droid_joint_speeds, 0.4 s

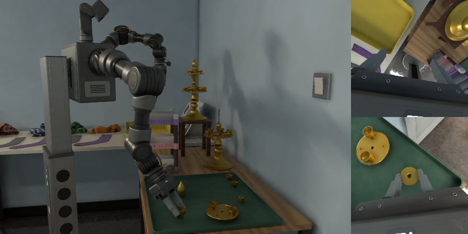R joints 13 84 -108 100 35 -47 130, 168 -695 45, 35 -54 -77, -83 -55 0, 39. L joints 124 22 -125 84 -72 33 148, 587 242 438, 0 0 -100, 0 -100 0, 110. Torso joints 844. Base. Camera -355 -1553 545, 50 85 -16, 86 -51 0

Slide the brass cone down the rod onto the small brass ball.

[0.21, 0.26, 0.25, 0.47, -0.20, -0.02, -0.51, 1.00, 0.00, -0.01, 0.00, -0.01, 0.00, 0.00, 0.00, 0.00, -0.001, 0.000, 0.000, 0.000]
